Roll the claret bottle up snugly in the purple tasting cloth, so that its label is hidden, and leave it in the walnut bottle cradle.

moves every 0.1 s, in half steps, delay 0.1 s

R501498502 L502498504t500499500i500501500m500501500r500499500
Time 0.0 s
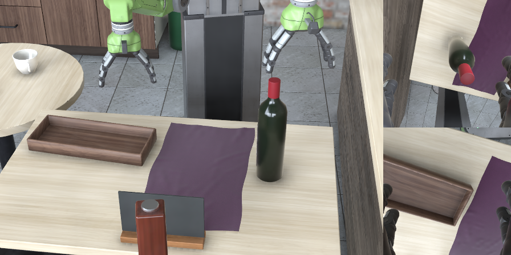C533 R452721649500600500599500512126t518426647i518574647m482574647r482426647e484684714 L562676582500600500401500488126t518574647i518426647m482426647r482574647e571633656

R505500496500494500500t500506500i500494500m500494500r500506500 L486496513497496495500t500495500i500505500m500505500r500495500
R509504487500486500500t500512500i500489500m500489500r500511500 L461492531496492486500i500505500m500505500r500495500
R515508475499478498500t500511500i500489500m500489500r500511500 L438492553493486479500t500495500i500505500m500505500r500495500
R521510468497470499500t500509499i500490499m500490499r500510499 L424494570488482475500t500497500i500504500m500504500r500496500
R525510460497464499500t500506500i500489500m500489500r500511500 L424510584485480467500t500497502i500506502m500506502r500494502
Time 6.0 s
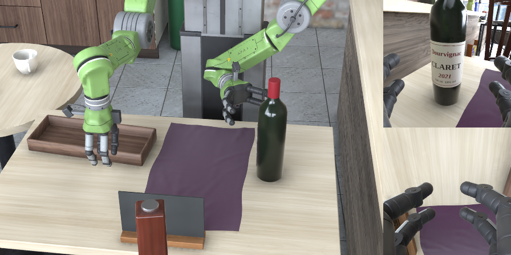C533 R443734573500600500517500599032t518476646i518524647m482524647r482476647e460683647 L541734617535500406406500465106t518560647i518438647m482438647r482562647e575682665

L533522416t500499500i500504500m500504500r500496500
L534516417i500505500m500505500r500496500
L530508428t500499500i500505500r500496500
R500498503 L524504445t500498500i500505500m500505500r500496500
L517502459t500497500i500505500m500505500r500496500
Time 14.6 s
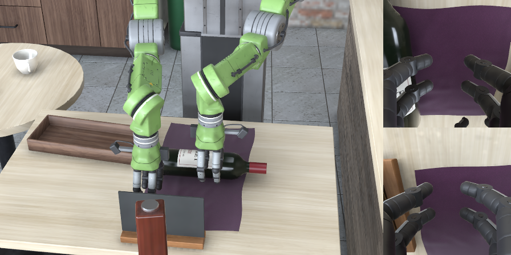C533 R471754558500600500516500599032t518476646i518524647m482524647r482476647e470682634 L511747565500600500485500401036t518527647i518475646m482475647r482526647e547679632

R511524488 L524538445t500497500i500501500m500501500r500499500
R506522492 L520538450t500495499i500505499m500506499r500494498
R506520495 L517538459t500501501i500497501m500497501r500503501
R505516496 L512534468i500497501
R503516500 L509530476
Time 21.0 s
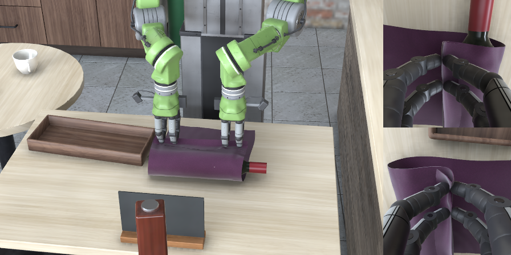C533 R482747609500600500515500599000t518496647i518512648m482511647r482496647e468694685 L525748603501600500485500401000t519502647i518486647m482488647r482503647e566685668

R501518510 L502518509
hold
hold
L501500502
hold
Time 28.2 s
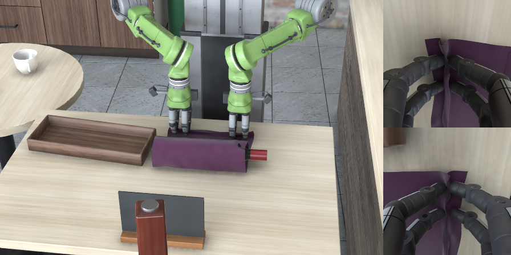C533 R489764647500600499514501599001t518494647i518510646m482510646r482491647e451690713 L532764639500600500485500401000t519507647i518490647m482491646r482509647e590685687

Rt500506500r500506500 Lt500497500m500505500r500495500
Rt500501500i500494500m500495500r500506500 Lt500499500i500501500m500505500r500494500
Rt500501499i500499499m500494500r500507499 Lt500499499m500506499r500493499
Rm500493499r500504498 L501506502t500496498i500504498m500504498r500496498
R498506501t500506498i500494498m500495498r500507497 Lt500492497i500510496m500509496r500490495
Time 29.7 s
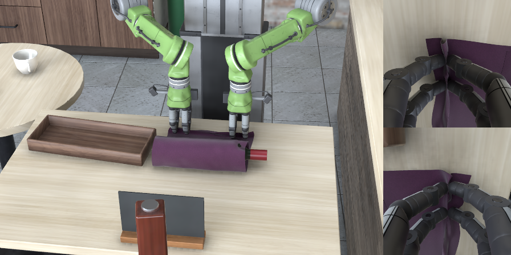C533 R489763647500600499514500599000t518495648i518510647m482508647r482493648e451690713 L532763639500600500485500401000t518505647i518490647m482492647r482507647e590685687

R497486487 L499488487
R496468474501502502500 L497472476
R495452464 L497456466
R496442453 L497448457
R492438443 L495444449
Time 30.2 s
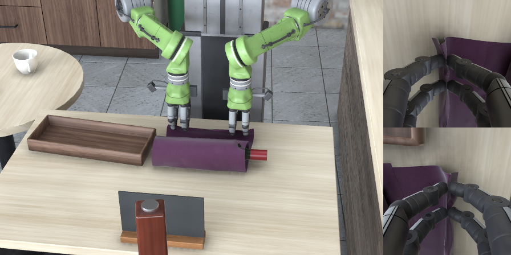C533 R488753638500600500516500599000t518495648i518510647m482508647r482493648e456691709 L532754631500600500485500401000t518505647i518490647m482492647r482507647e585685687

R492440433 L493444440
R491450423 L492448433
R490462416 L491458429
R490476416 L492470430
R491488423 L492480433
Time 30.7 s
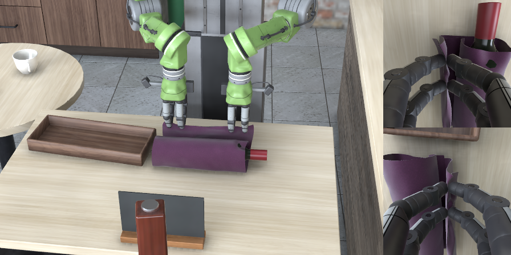C533 R486743618500600501516499599000t518495648i518510647m482508647r482493648e465692693 L530743614500600500485500401000t518505647i518490647m482492647r482507647e574685678

R492494436 L494490439
R492496446 L495496446
R493498453 L495500454
R496500456 L496500459
R496500456 L496502459
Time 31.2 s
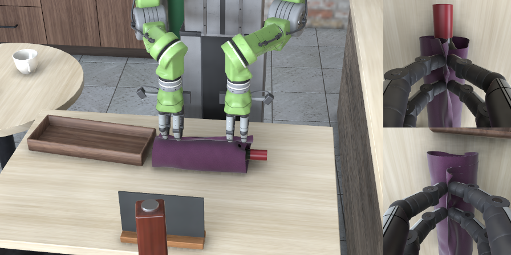C533 R484742605500600501516499599000t518495648i518510647m482508647r482493648e469692679 L528742601500600501485501401000t518505647i518490647m482492647r482507647e566686668

R495502454 L496502459
R495504454 L494504460
R496508459 L495506461
R495512464 L495510464
R496518469 L496512469
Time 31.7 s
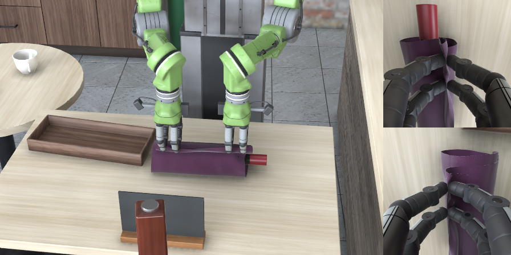C533 R483745593499600501516499599000t518495648i518510647m482508647r482493648e471692668 L527745589500600501485501401000t518505647i518490647m482492647r482507647e561686659

R496520471 L498516473
R497522476 L497518476
R497524481 L498522483
R498518489 L499516490
R499508496 L500508497
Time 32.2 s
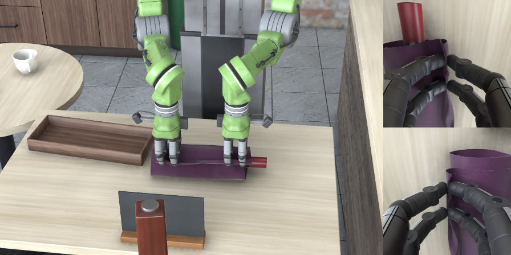C533 R482750587500600501516499599000t518495648i518509647m482508647r482493648e471692663 L526749584500600500485500401000t518505647i518490647m482492647r482508647e559687654

hold
hold
hold
R500500503
R500502503
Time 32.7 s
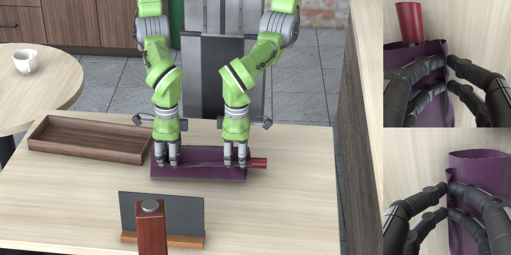C533 R482750587500600500516500599000t518495648i518509647m482508647r482493648e471692663 L526749584500600500485500401000t518505647i518490647m482492647r482508647e559687654

hold
hold
hold
R499502496t500511494i500484493m500486493r500516492 L500500494t500490495i500515493m500514493r500485493
R498502489t500499497i500496496m500498496r500503496 L499502487t500501498i500504497m500502497r500497497
R497500484500500500500t500486499i500510499m500511499r500488499 L498502483t500514499i500490499m500489499r500511499
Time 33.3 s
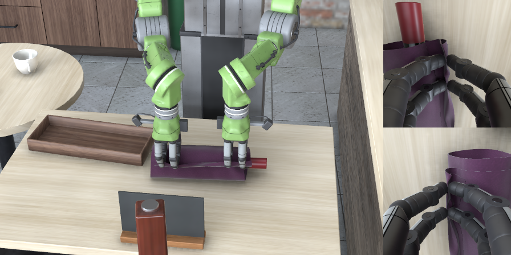C533 R482751586500600501516500599000t518494648i518509647m482508647r482493648e471692662 L526749583500600500485500401000t518506647i518490647m482492647r482508647e559687652

R497498484t500483499i500515499m500515499r500483499 L498500486t500518500i500485500m500484500r500516500
R499494490t500484500i500516501m500516501r500482500 L499492490t500516500i500484501m500483501r500517500
R499486496t500493500i500509501m500509501r500490500 L499486496t500508500i500491500m500491500r500510500
R500470500 L500472500t500502500i500497500m500497500r500504500
R500456500 L500460500
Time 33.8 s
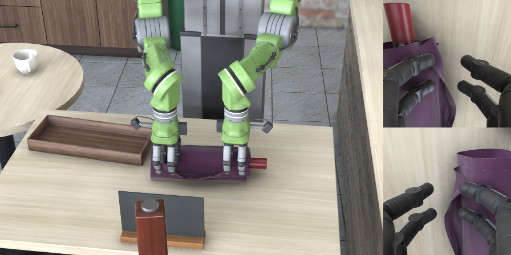C533 R481748583500600501516500599032t518476646i518524647m482524647r482476646e471691659 L526747580500600500485500401033t518524647i518476646m482476646r482524646e558686650

R501448502 L501452502
R501448502 L500452503
R501466502 L500468503
R501486502
R500498503
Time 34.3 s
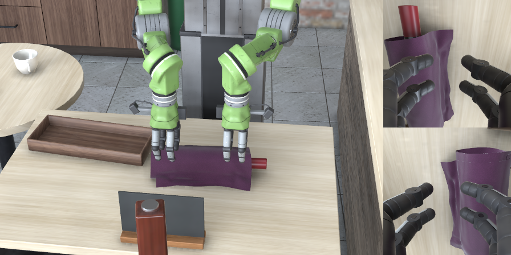C533 R482738583500600500516500599032t518476647i518524647m482524647r482476646e472689658 L526738580500600500485500401032t518524647i518476647m482476646r482524647e558684650

hold
R501500502t500497500i500503500m500503500r500497500 L504498502
R514500498t500491500i500508500m500508500r500492500 L521494500
R530498495498498501500t500486500i500513500m500514500r500486500 L543488497
R539496493t500484500i500517500m500517500r500483500 L564486494e515488508
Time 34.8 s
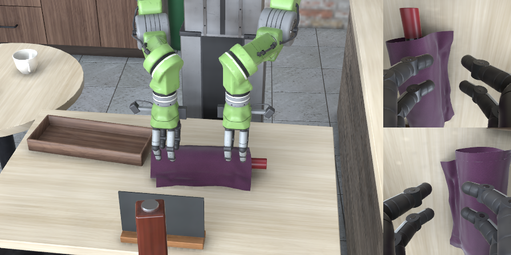C533 R484739583499600500515500599047t518468647i518531647m482531647r482469646e472689657 L530737580500600500485500401032t518524647i518476647m482476646r482524647e559684651

R540496491497498500500t500483500i500518500m500518500r500482500 L576482492
R542498490497498500500t500483500i500519500m500518500r500481500 L581482493
R543500492497498500500t500483500i500518500m500518500r500482500 L581482493
R540498491497498500500m500513499 L576482492
R534498494497498500500 L566484493
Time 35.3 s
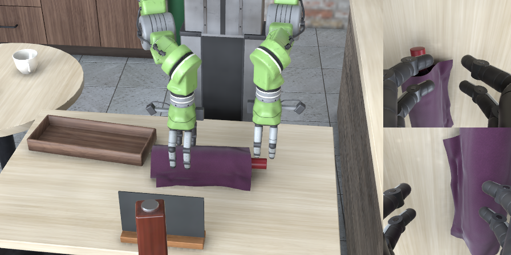C533 R495738580498600498513502599099t518442647i518557647m482557647r482442647e476687654 L550733577499600500485500401032t518524647i518476647m482476646r482524647e563681653

R530498495 L554486495
R524498495499498498500 L541490498
R516498497499498498500 L524492500
L508496501
hold
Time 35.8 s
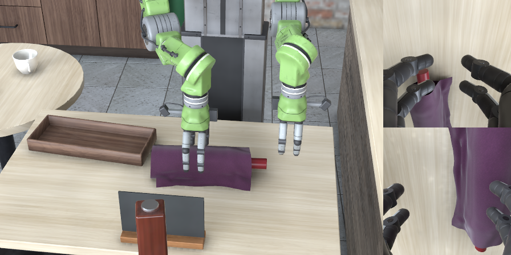C533 R501738578499600497512503599103t518441647i518559647m482560646r482441647e478687652 L560731576500600500485500401032t518524647i518476647m482476646r482524647e564680652

hold
hold
hold
hold
R498498501 L497498503
hold
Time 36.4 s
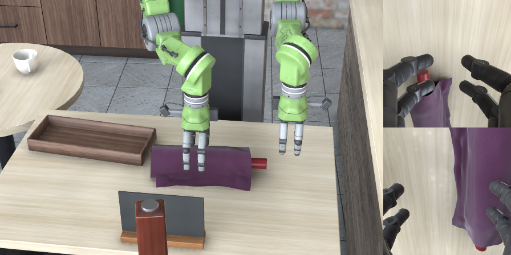C533 R501738578499600497512503599103t518441647i518559647m482560646r482441647e478687653 L559731576500600500485500401032t518524647i518476647m482476646r482524647e564680652

hold
hold
B496500500
B483500500
B468500500
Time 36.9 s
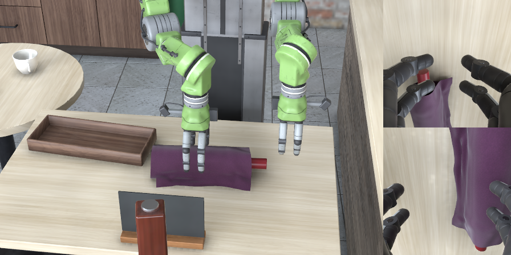C533 R501739581499600498512502599103t518440647i518559647m482560646r482441647e478687655 L560731579500600501485501401032t518524647i518476647m482476646r482524647e565680655

B457500499
B457500499
B466500500
B483500500
hold
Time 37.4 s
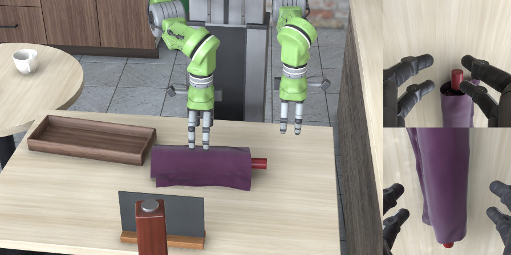C533 R504736601499600496512504599103t518440647i518559647m482560646r482441647e481687673 L563729600500600499485499401032t518524647i518476647m482476646r482524647e568680672

hold
hold
hold
hold
hold
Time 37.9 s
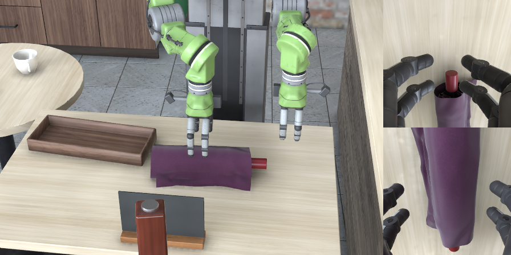C533 R504738597499600497512503599103t518440647i518559647m482560646r482441647e481687672 L562731596500600500485500401032t518524647i518476647m482476646r482524647e568680672

hold
hold
L498504491
hold
R500510500t500506500i500496499m500494500r500505500
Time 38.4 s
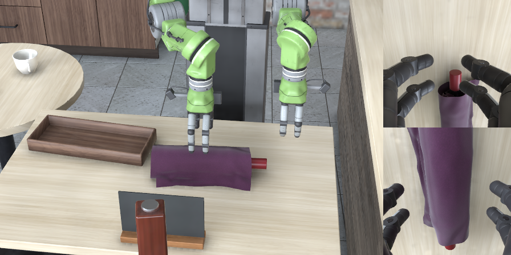C533 R504738597499600498512502599103t518441647i518559647m482560646r482441647e481687672 L562731595500600500485500401032t518524647i518476647m482476646r482524647e568680672

R501526504499498498500
R502546506i500496500m500494500r500505500
R501560502i500495500m500494500r500505500
R500566497i500494500m500494500r500505500 L498498501
R500562497t500501500m500494500r500505500
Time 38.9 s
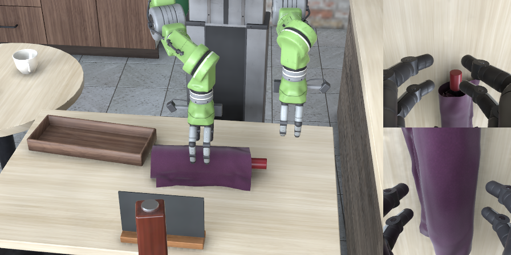C533 R504751597499600498511502599090t518446647i518552646m482551646r482448647e481689672 L562730596500600500485500401032t518524647i518476647m482476646r482524647e568680672

R499554498t500503500i500495500m500494500r500505500
R498542501t500504500i500494500m500494500r500505500
R498528501497498500500t500504500m500494500r500505500
R500512503t500504500i500495500m500494500r500505500
Rt500504500i500495500m500494500r500505500
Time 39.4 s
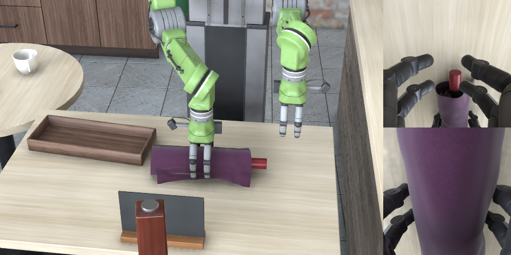C533 R504760597499600497510503599078t518451647i518545646m482545646r482455646e481690672 L562731596500600500485500401032t518524647i518476647m482476646r482524647e568680672

Rt500504500i500495500m500494500r500505500
Rt500504500i500495500r500505500
Rt500504500i500495500m500495500r500505500
Rt500505500i500495500
Rt500505500
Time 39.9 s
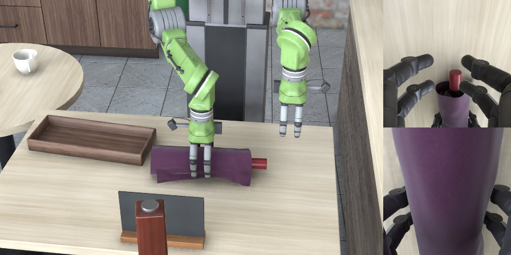C533 R504761597500600497510503599070t518457647i518543647m482543646r482458647e481690672 L562731596500600500485500401032t518524647i518476647m482476646r482524647e568680672

R498498501t500505500i500495500r500505500
Rm500499500
Rt500500499
Rt500512498i500483498m500482498r500517498
Rt500526494i500462490m500462491r500537490
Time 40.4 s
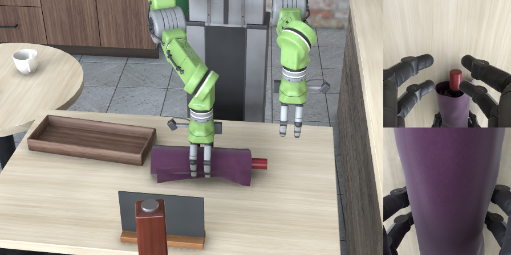C533 R504761597500600497510503599068t518458646i518543647m482543646r482459647e481690672 L562731596500600500485500401032t518524647i518476647m482476646r482524647e568680672

Rt500539488i500446479m500446480r500553479
Rm500446479
Rt500538488i500446478m500446479r500552478
Rm500445479
hold
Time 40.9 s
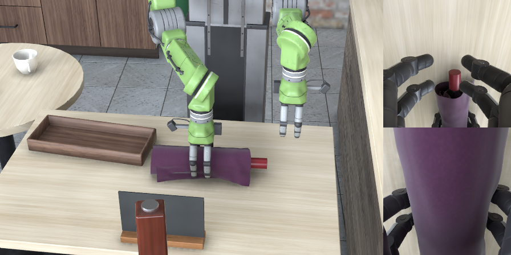C533 R504761597500600497510503599064t518461645i518542647m482543646r482462646e481691672 L562731596500600500485500401032t518524647i518476647m482476646r482524647e568680672

L500498503
hold
hold
hold
hold
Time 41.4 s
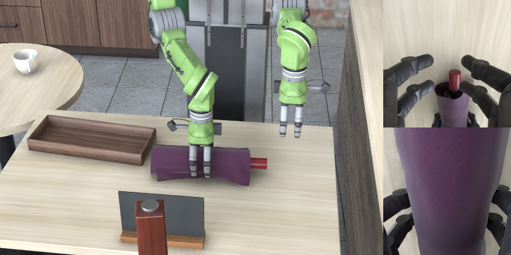C533 R504761597500600497510503599064t518462645i518542647m482543646r482462646e481691672 L562731596500600500485500401032t518524647i518476647m482476646r482524647e568680672

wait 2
R493472504
R484450509
R475426511m500445478
R463420519500502500500
R437422529503504500500
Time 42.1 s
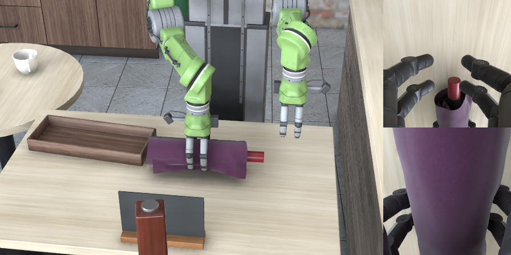C533 R500752598500600496510504599063t518462645i518542646m482543646r482462646e479690676 L562731596500600500485500401032t518524647i518476647m482476646r482524647e568680672

R414446541506506500500
R399472546506506500500
R393488548506506500500
R392488547507508499500
R392488547507508499500
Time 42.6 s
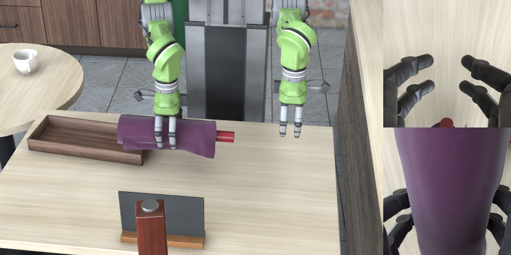C533 R474743610501600500516500599063t518462645i518542646m482543646r482462646e472691686 L562731596500600500485500401032t518524647i518476647m482476646r482524647e568680672

R395490547506508500500
R396492549506506500500
R395490547507506502500
R393490548507508502500
R395490550506508500500
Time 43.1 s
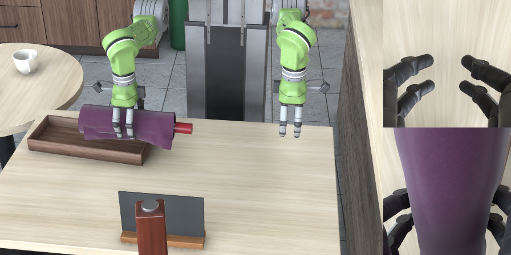C533 R449743621502600504521495598063t518462645i518542646m482543646r482462646e468690692 L562731596500600500485500401032t518524647i518476647m482476646r482524647e568680672

R395492550504506502500
R399502552504504502500
R407514552
R432534538
R458550521
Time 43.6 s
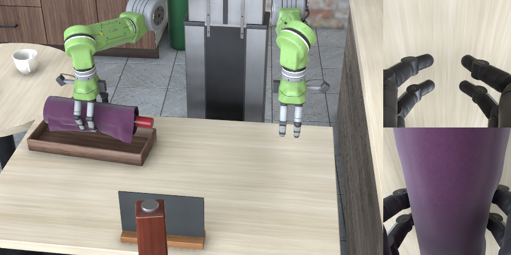C533 R423746633503600507525493596063t518462645i518542646m482543646r482462646e464690693 L562731596500600500485500401032t518524647i518476647m482476646r482524647e568680672

R481550506
R494542500
R502528496i500446478
R504520499
R503512500
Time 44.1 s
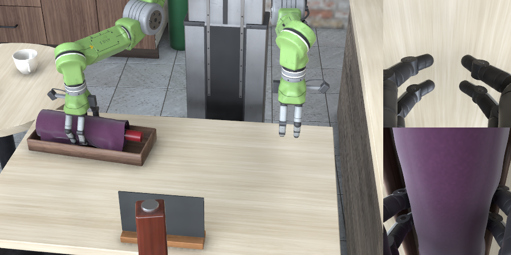C533 R419759634502600507525492596063t518463645i518542647m482543646r482462646e463692692 L562731596500600500485500401032t518524647i518476647m482476646r482524647e568680672

R501510502
R501508502
hold
hold
hold
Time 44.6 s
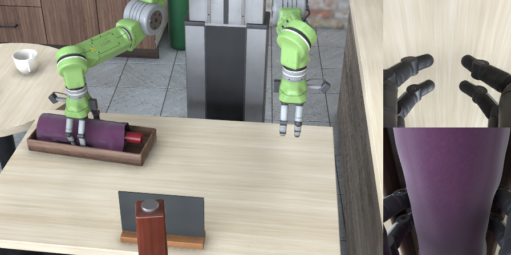C533 R419760634502600506525494597063t518463645i518542646m482543646r482463646e463693692 L562730596500600500485500401032t518524647i518476647m482476646r482524647e568680672

hold
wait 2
R502498499r500550479
R499496496t501529492i500453484m500452485r500543485
R499492496t501509500i500478497m500477497r500518498
R500486497t500489502i500504501m500503501r500491502
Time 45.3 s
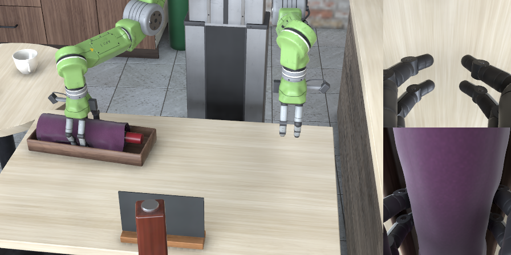C533 R419760633503600506525493597063t518463645i518542647m482543646r482463646e463693691 L562731596500600500485500401032t518524647i518476647m482476646r482524647e568680672

R500474500t500484501i500511500m500510500r500484500
R502462499t500485500i500513499m500512500r500483499
R503452497t500491500i500511499m500511500
R499440493t500498500i500504500m500503500r500496500
R495430483i500499500m500499500r500501500
